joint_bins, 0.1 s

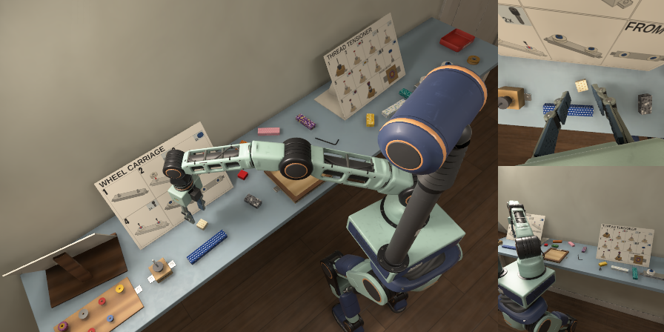R joints -58 67 5 33 -4 81 28, 389 596 100, 0 0 -100, 53 -85 0, 50. Torso joints 336. Base. Camera -335 614 1217, 58 -19 -79, -44 -89 -10

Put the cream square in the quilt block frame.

128 129 128 129 128 126 128 93 128 128 128 128
